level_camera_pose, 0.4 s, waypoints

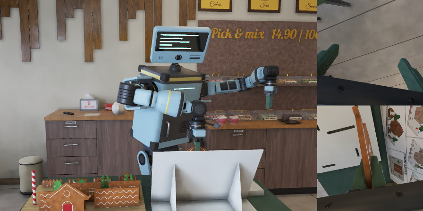R 170 375 1283, -1 100 0, 9 0 -100, 7. L 668 216 1782, -1 100 0, 48 0 88, 110. Base. Camera 1367, 0 12 99, 100 0 0
R543594571499600500509500400007 L667554695499600500548500588110 B500500500

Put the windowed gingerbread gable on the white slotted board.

R563604576500600500509500400007
